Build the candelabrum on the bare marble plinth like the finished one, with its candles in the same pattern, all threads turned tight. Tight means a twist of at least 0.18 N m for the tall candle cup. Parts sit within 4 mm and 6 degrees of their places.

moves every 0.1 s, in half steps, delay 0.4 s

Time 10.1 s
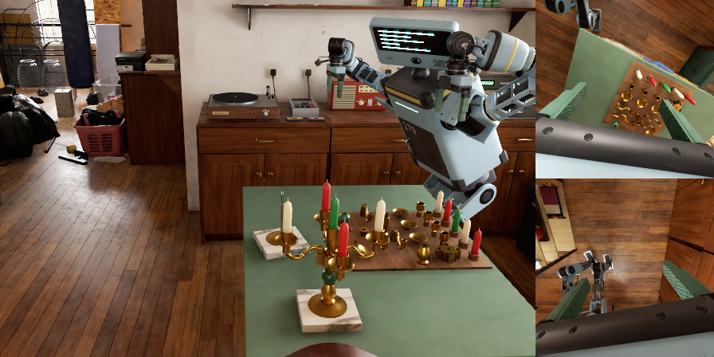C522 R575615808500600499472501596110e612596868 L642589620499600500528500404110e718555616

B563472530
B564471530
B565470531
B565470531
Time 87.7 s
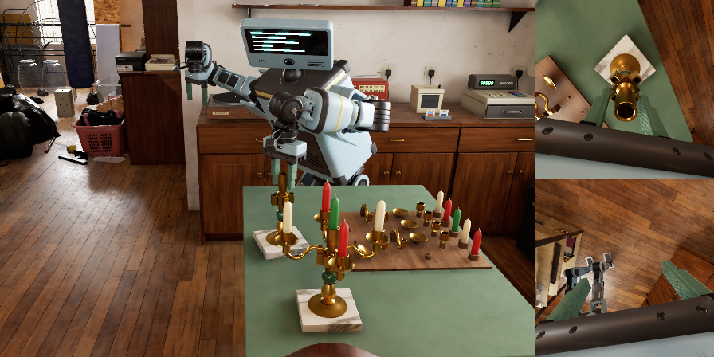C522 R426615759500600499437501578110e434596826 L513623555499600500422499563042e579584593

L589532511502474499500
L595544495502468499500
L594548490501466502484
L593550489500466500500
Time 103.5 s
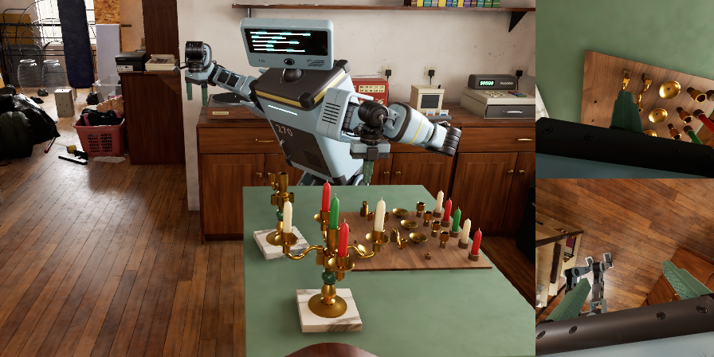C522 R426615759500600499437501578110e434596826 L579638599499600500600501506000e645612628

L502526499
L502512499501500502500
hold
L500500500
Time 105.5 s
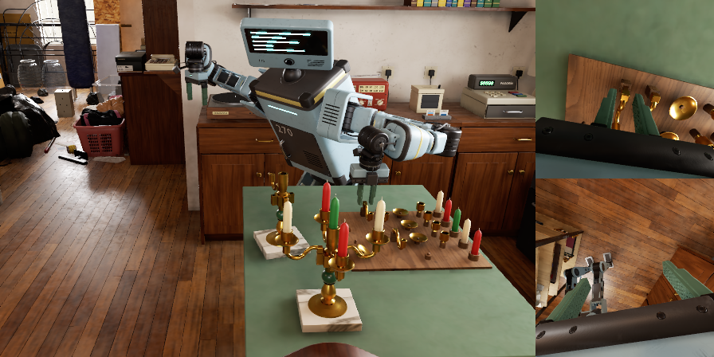C522 R426615759500600499437501578110e434596826 L580657598499600508600500507026e647614632

hold
hold
hold
hold
hold
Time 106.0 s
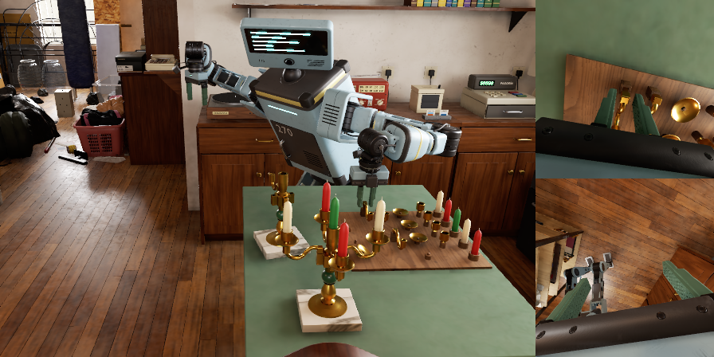C522 R426615759500600499437501578110e434596826 L580658598499600508600500507026e647614632

L500482500
L500462500e499492496
L500446500
L499438498
L498434497
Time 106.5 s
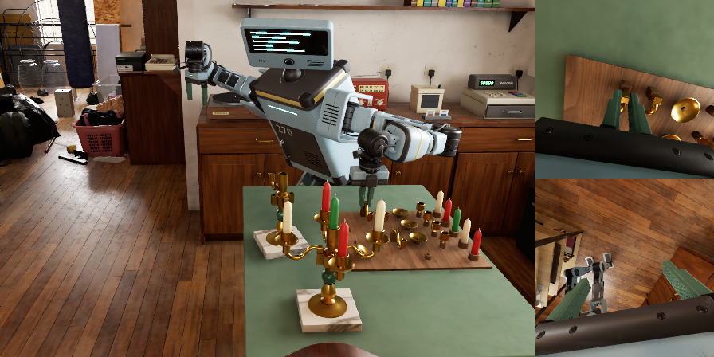C522 R426615759500600499437501578110e434596826 L580658598499600508600500507012e647614632

L495432496500502500500
L488430493498506501500
L481428489498508504500e476482463
Re500502500 L468428480496514508500e472470461
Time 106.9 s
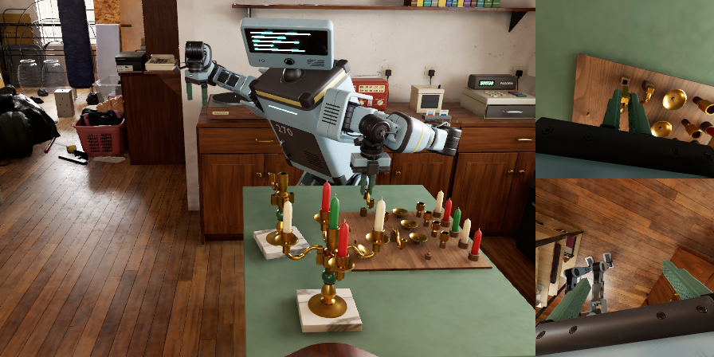C522 R426615759500600499437501578110e434596826 L580645598499600508600500507012e646613630

L454432470493522512500e462466458
L440440463489530517500e459474455
L428450456484534520500
L426460453483534521500
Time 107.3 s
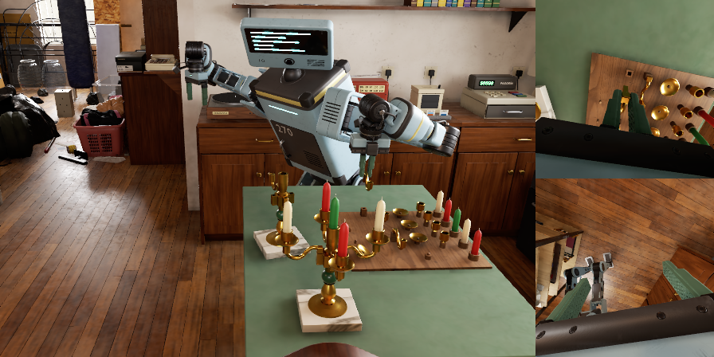C522 R426615759500600499437501578110e434596826 L577630596497600507600503502012e642611623

L425466451482534519500
L426468453479534516500
L425468456480534513500
L427468455481534508500
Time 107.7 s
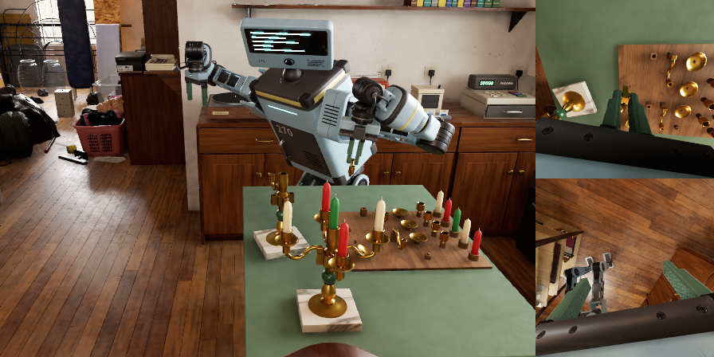C522 R426615759500600499437501578110e434596826 L563617588485599500597514479012e633605613

L427468455482534502500
L430468455484534498500
L431468457487534494500
L432470459491534489500e420458474
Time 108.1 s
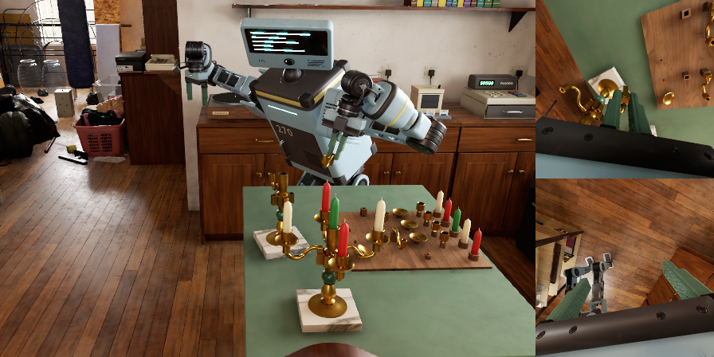C522 R426615759500600499437501578110e434596826 L547610578473596492586520452012e623602605

L432470459495534484500e416442481
L434468458496534483500e411434489
L435470459498536479500e400430497
L436478458501536480500e396434506
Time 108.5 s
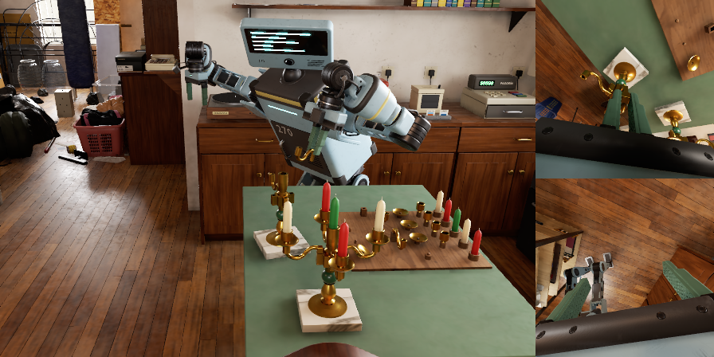C522 R426615759500600499437501578110e434596826 L532603568474596489570511430012e608596597

L438490460502534482500e397442515
L450514468501528487500e421468511
L465534475502520492500e446494505
L480544484502512496500
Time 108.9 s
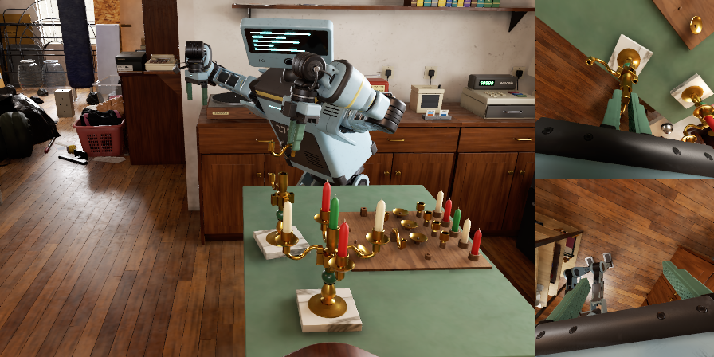C522 R426615759500600499437501578110e434596826 L517597559485599494550502413012e588583594

L490544492
L496540498500502500500
L497534499500502500500
L498532501
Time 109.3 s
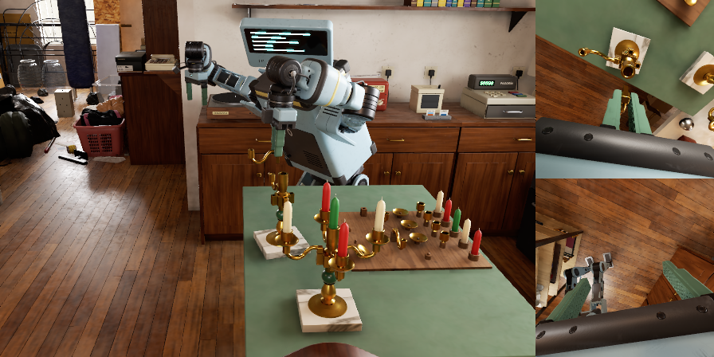C522 R426615759500600499437501578110e434596826 L507601553493600498533500406012e569575596

L500530500
L502530499
L501530502
L501530502
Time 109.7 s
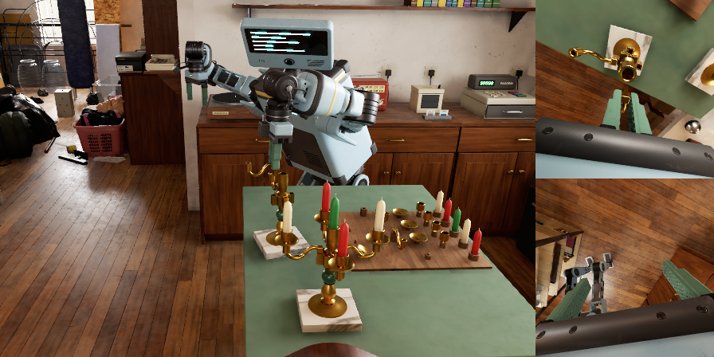C522 R426615759500600499437501578110e434596826 L506609552493600498531500405012e570578595

L500530500
L500526500
L500520500
L500512500
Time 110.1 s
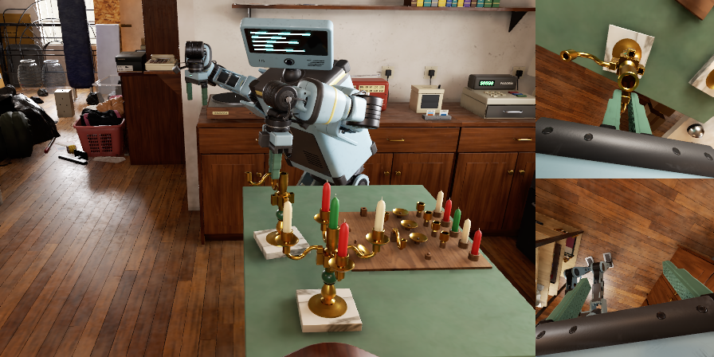C522 R426615759500600499437501578110e434596826 L506616552493600498531500405012e572581594

hold
hold
hold
L499500503498500504500
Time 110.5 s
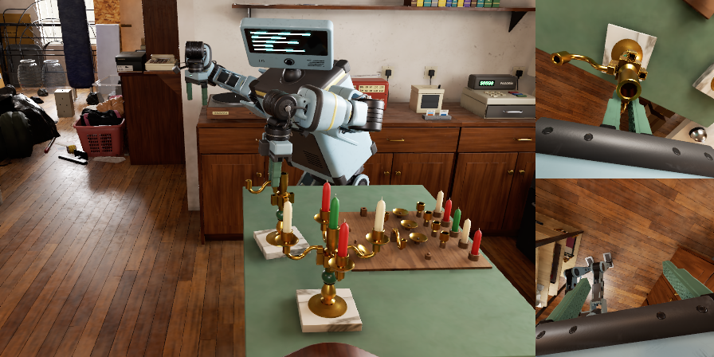C522 R426615759500600499437501578110e434596826 L506621552493600498531500405012e574583593

L498504504496502505500
L499508503
L499510503
L500514500
L500516500
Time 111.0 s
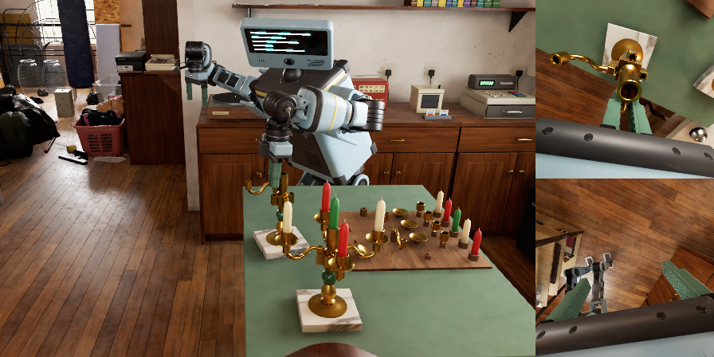C522 R426615759500600499437501578110e434596826 L506621552492600497531500405012e574584593

L500518500
L500516500
L500514500
L500512500
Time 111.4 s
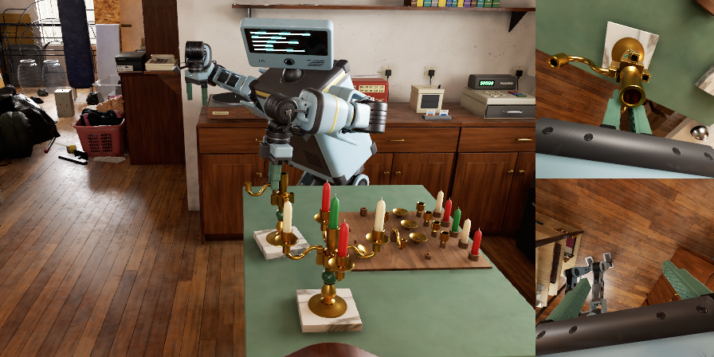C522 R426615759500600499437501578110e434596826 L506624553491600496530499405012e576585593

hold
L500502500
hold
hold
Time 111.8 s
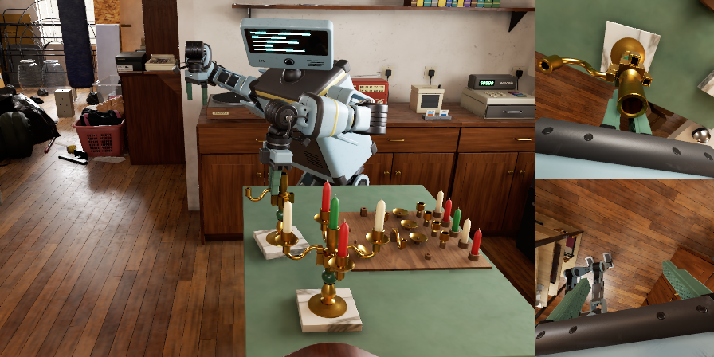C522 R426615759500600499437501578110e434596826 L506627553491600496530499405012e577586593

L501500502500500500514
hold
hold
hold
hold
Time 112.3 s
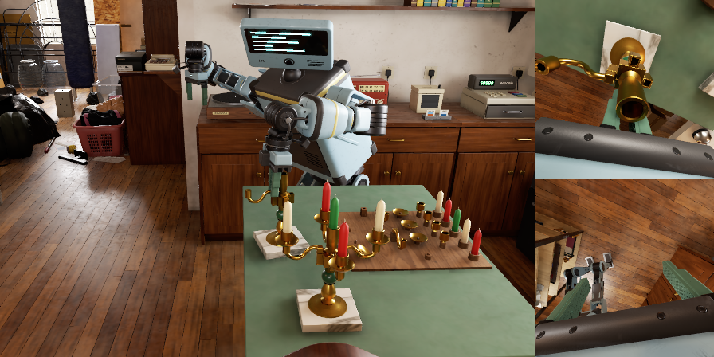C522 R426615759500600499437501578110e434596826 L506628553491600496530499405012e577586593

hold
L499480498
L499458498
L498438501e490482507
L503428501e488478508
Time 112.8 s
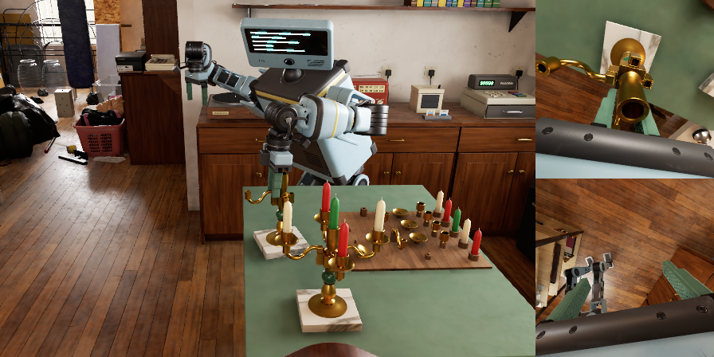C522 R426615759500600499437501578110e434596826 L506628553491600496530499405026e577586593

L513422501500506500500e491472508
L527426501500518500500
L560460504501534497500
L587500505501550497500
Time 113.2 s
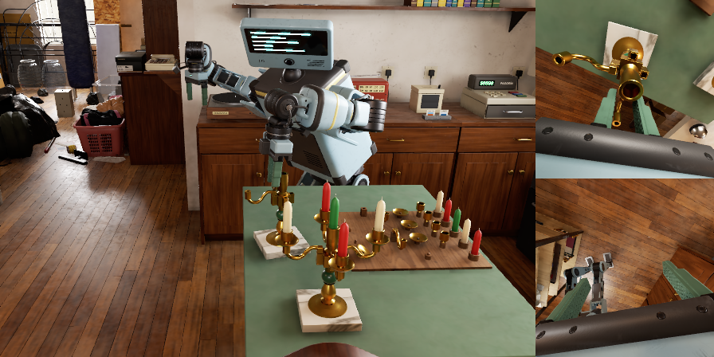C522 R426615759500600499437501578110e434596826 L506620553491600496530499405026e575584593

L601534505501558497500
L601550508502558496500
L601556508501558494500
L598554507499558496500
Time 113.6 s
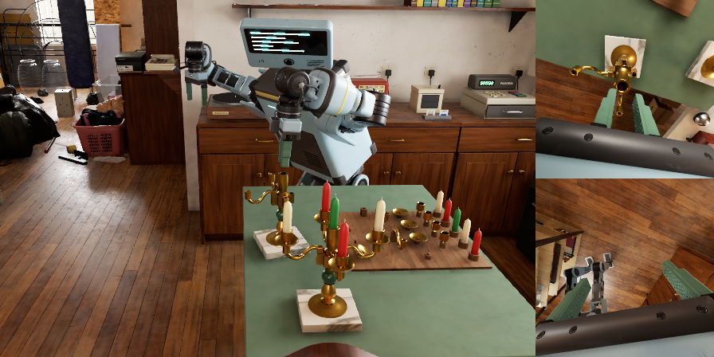C522 R426615759500600499437501578110e434596826 L512606554491600497517499401026e578579595

L598554507501560497500
L601556508501560497500
L603556507499558498500
L600556506499558498500
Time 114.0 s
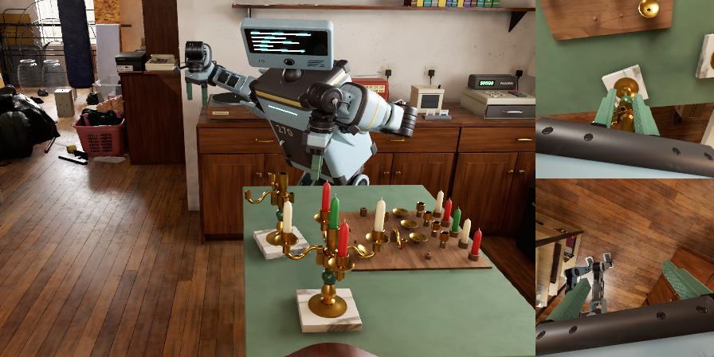C522 R426615759500600499437501578110e434596826 L537617555494600501468499405026e598588596

L600556506498560497500
L600556506498560497500
L599554504499558498500e562544547
L599554504499558498500
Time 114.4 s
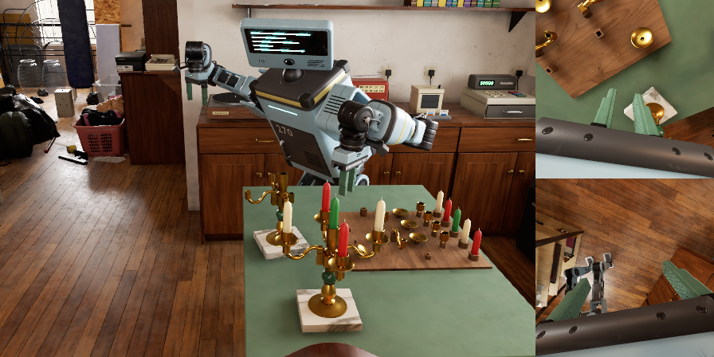C522 R426615759500600499437501578110e434596826 L559629556496600501431498428026e616599601

L590550505497554499500
L575546505497548499500
L547540502499530498500
L520534501499512498500
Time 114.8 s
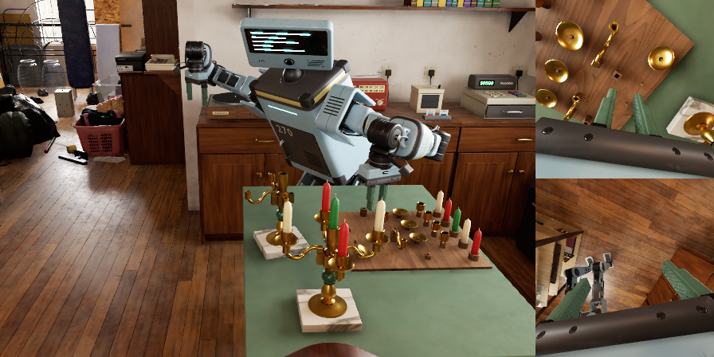C522 R426615759500600499437501578110e434596826 L581642558498600501407498464026e630610610

L504520499
L500506500500500500500
hold
hold
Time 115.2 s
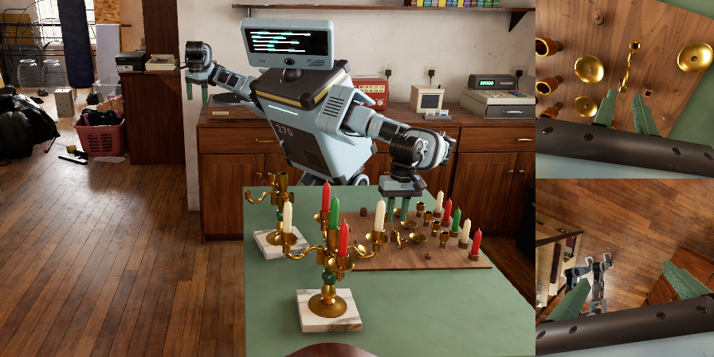C522 R426615759500600499437501578110e434596826 L595651558499600499400499492026e638617619

L500516500
L500532500
L501534502
L501526502
L500514500
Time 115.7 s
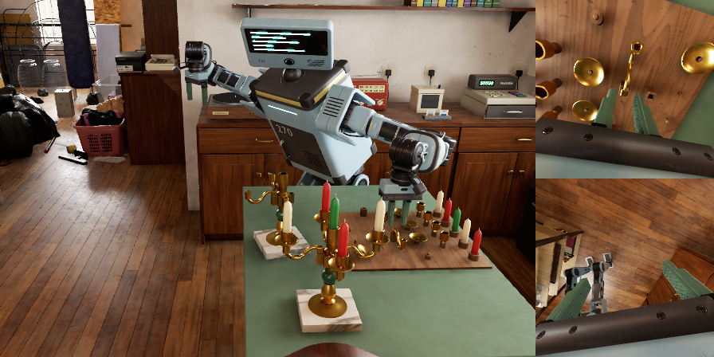C522 R426615759500600499437501578110e434596826 L595653558499600499400499493026e639617620

hold
L500500500
L498500501500500500474
hold
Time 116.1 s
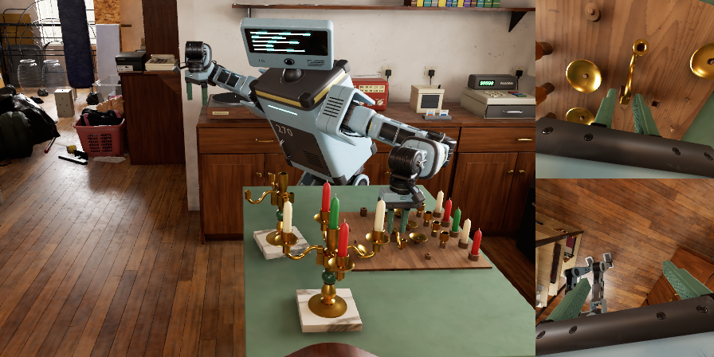C522 R426615759500600499437501578110e434596826 L595659559499600499400499493026e639618621

L500500500
hold
hold
hold
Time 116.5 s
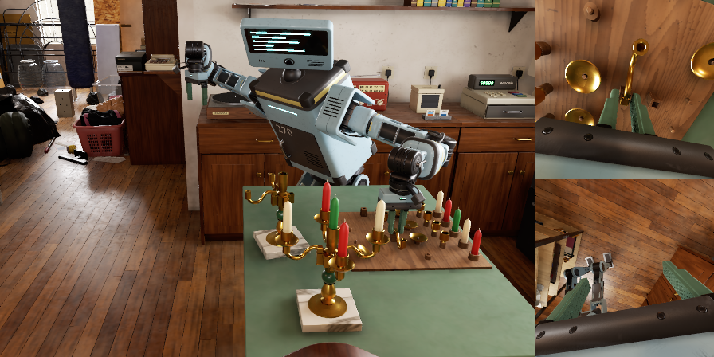C522 R426615759500600499437501578110e434596826 L595660559499600499400499493013e639618621

L500482500
L500460500
L496442498
L491432497
L473428496500498500500
L453430495500496500500
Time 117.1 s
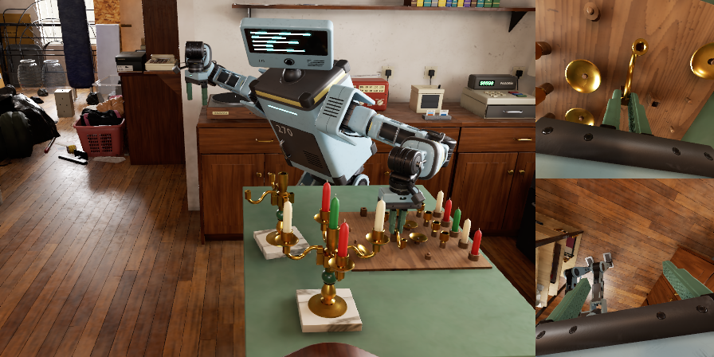C522 R426615759500600499437501578110e434596826 L595659559499600499400499493012e639618621

L430436491497494499500
L410446487497492499500
L402452486497492499500
L400452487497492499500
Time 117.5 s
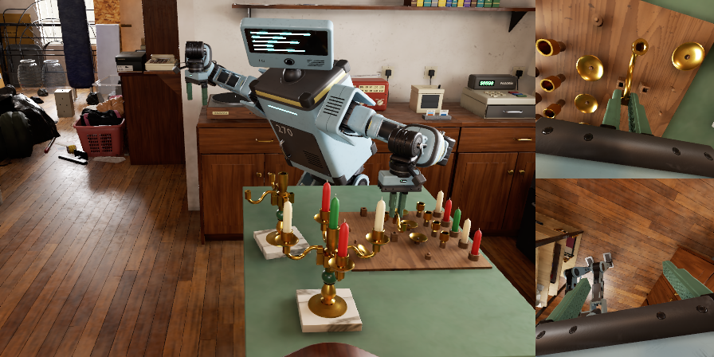C522 R426615759500600499437501578110e434596826 L592645558499600499400499492012e636616617

L400452487498492501500
L400454487498490501500
L400452487496490501500e421454464
L400452487496492501500
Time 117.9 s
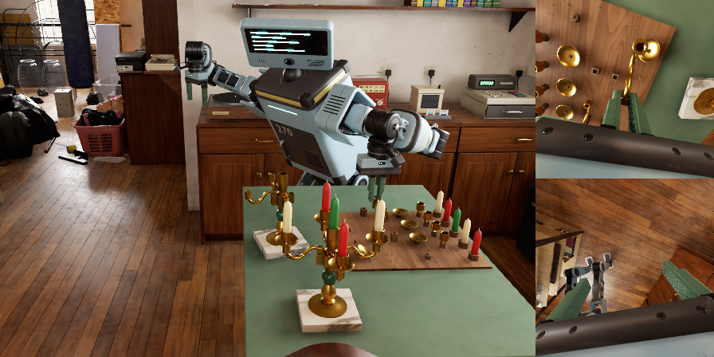C522 R426615759500600499437501578110e434596826 L574632556499600498401499487012e626606607

L400454487497492499500
L400452487497492499500
L400454487497492499500e405438493
L403458487497492499500e404436503
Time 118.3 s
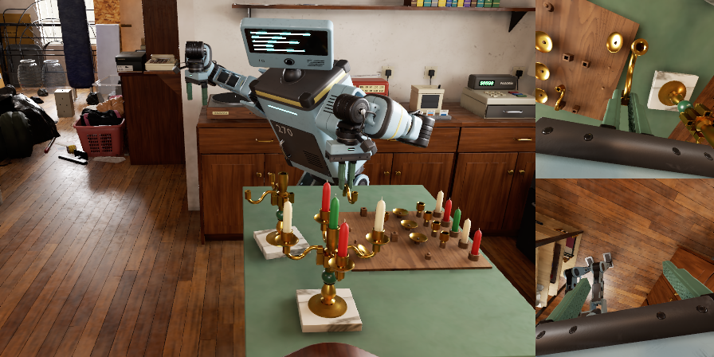C522 R426615759500600499437501578110e434596826 L553622553499600496402499480012e610595599

L415476487496492501500
L431504490496494501500
L457526493
L482538498500498500500
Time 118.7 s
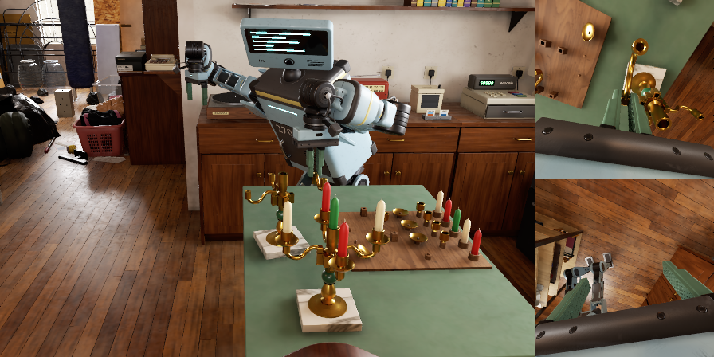C522 R426615759500600499437501578110e434596826 L531612550500600496403499474012e590583595

L497538499
L500534500
L500528500
L500522500
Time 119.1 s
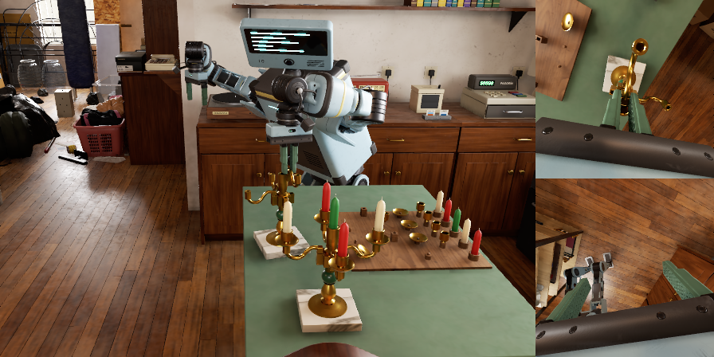C522 R426615759500600499437501578110e434596826 L515611548501600493405499470012e575578595

L500512500
L500504500
hold
hold
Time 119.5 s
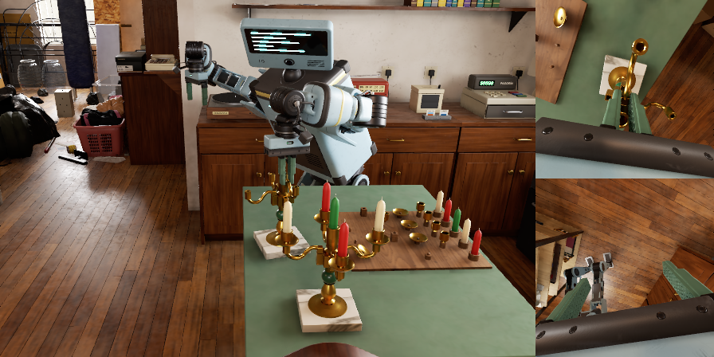C522 R426615759500600499437501578110e434596826 L515618548501600494405499470012e576581594

L500502500
L501506502498500501500
L499510503
L500512500
L500514500
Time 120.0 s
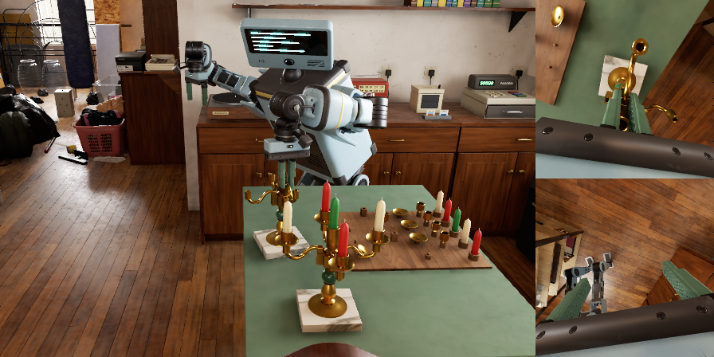C522 R426615759500600499437501578110e434596826 L515620548501600494405499470012e577582594

L500514500
L500516500
L500518500
L500518500
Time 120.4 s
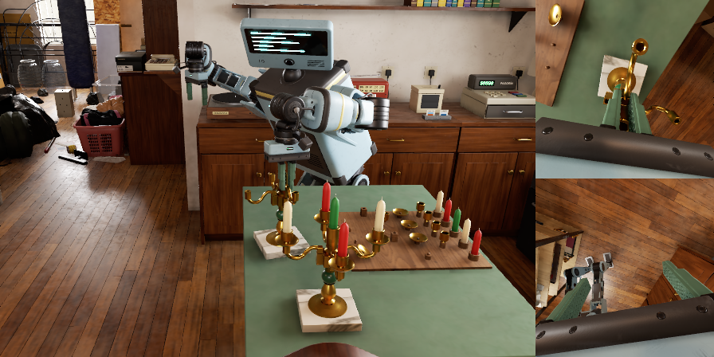C522 R426615759500600499437501578110e434596826 L515622548500600493405498470012e578583594

L500514500
L500508500
hold
hold
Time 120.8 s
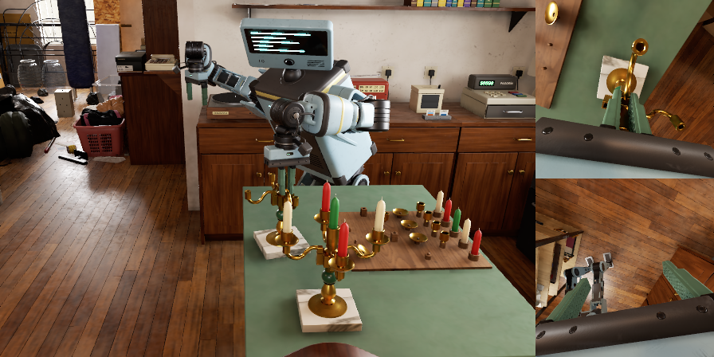C522 R426615759500600499437501578110e434596826 L515625548500600493405498470012e578584593

L500502500500500500514
hold
hold
hold
hold
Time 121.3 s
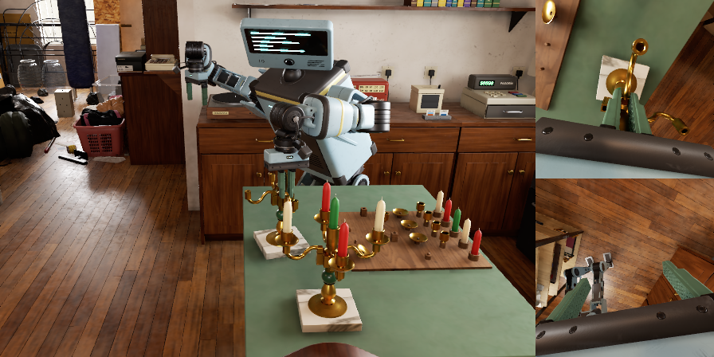C522 R426615759500600499437501578110e434596826 L515628548500600493405498470012e579585593

hold
L506488487
L510476472
L517466460
L527464458499502498500
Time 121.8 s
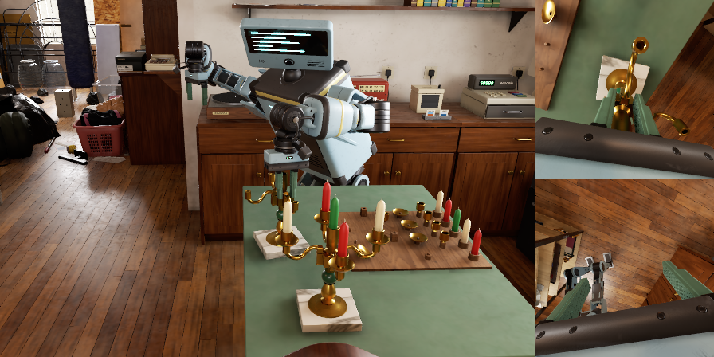C522 R426615759500600499437501578110e434596826 L515628548500600493405498470026e579585593

L551480486500504500500
L571500520502506499500
L581518547503506501500
L578528561503506501500e609542509
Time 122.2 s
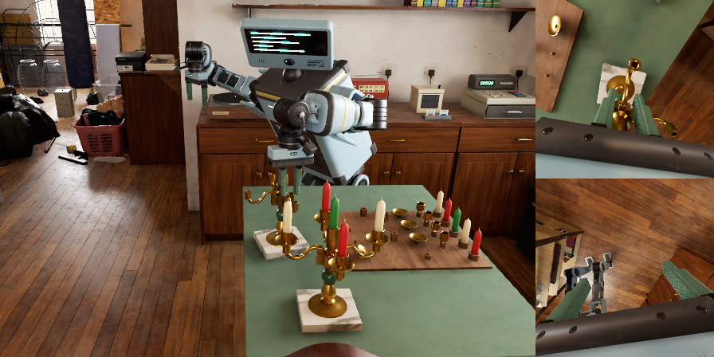C522 R426615759500600499437501578110e434596826 L518623542500600493405498470026e576583593

L575534566503508501500
L573534567503508501500
L576534567503506501500
L578534568504506499500
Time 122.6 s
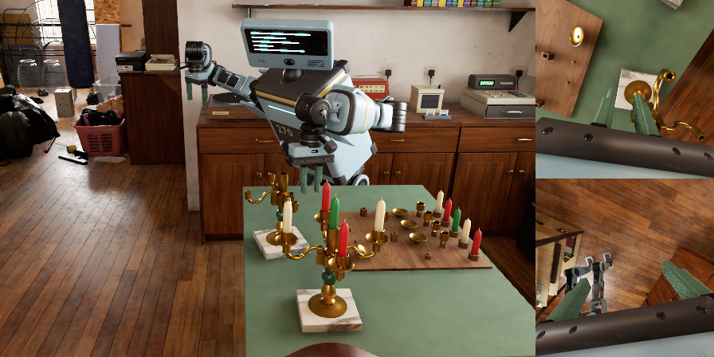C522 R426615759500600499437501578110e434596826 L533623547500600494403498474026e590585594

L576534567504508499500
L575532566503508501500
L575532566502506499500
L576534567503506498500
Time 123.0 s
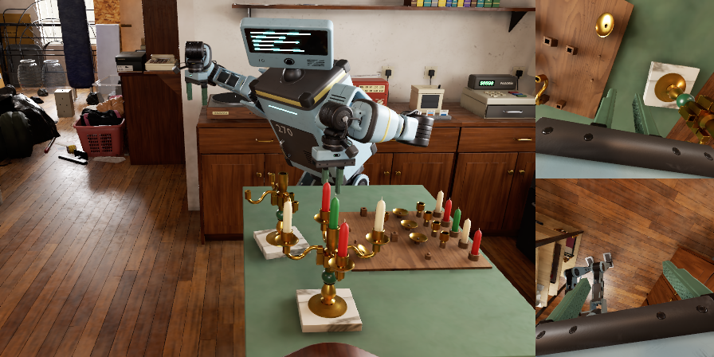C522 R426615759500600499437501578110e434596826 L549631561499600495402498479026e612596599

L576532567504508499500e561560563
L577532566504508499500e563546574
L577534566504506499500e566532586
L576532565503506501500e566514596
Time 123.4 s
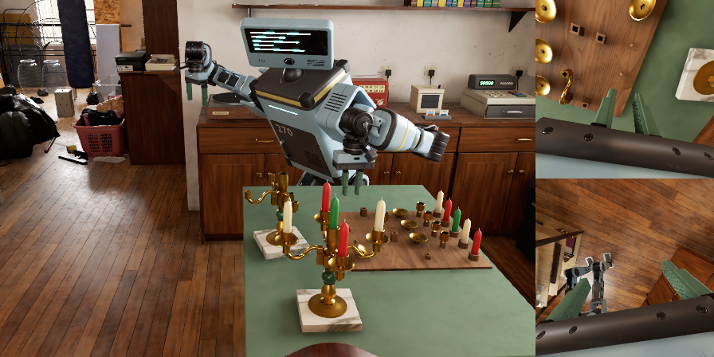C522 R426615759500600499437501578110e434596826 L565638576499600496401498484026e628610609

L571530561502506499500e558498596
L559530552502506499500e549486590
L535530532e532482563
L515526512e512488528
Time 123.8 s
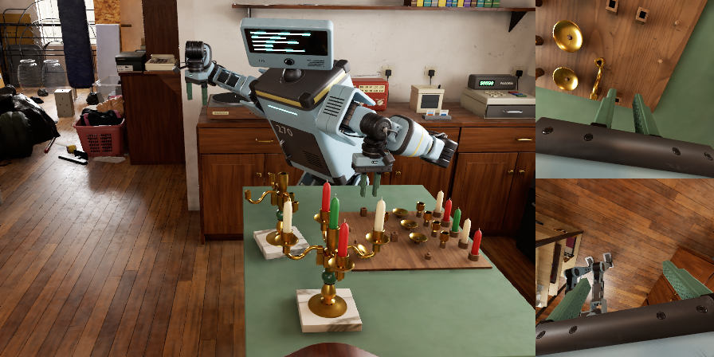C522 R426615759500600499437501578110e434596826 L582646590499600498401498489026e642621625

L504516502e504496509
hold
hold
hold
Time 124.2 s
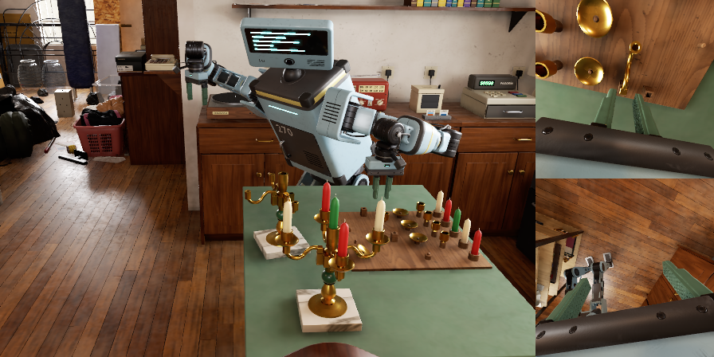C522 R426615759500600499437501578110e434596826 L593652599499600498400499493026e652619644

L500518500502500499500
L498532501
L498532501
L500526500
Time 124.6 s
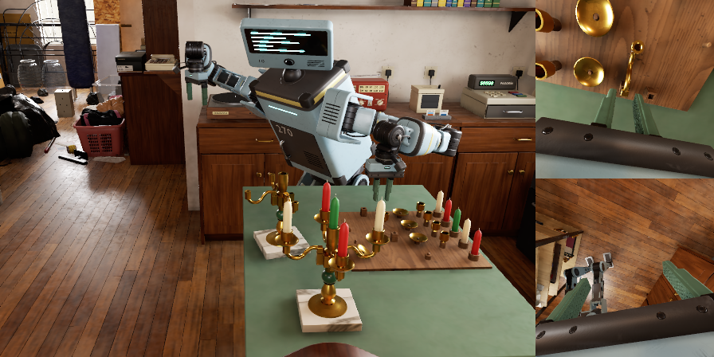C522 R426615759500600499437501578110e434596826 L593653600499600499400499493026e653618645

L501516502
hold
L500500500
L500500500500500500474
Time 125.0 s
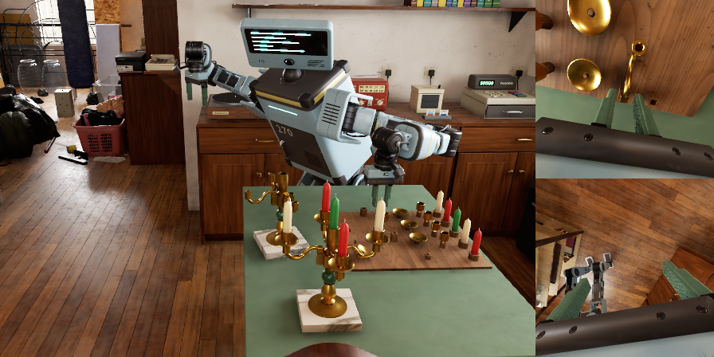C522 R426615759500600499437501578110e434596826 L593659600500600500400500493026e653619646

hold
hold
hold
hold
hold
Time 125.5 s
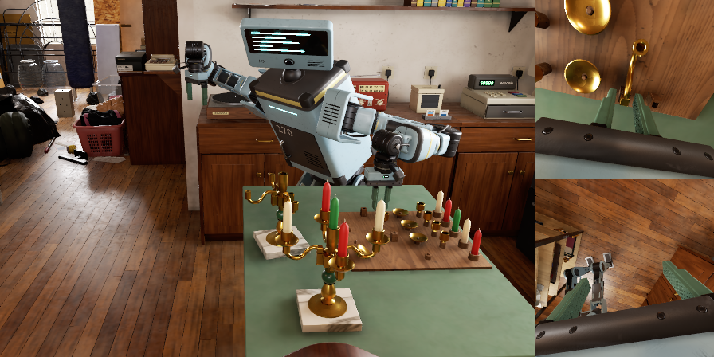C522 R426615759500600499437501578110e434596826 L593660600500600499400500493026e653619646

L500480500
L499460498
L496442498
L491432494500496500500
L475432483500482500500
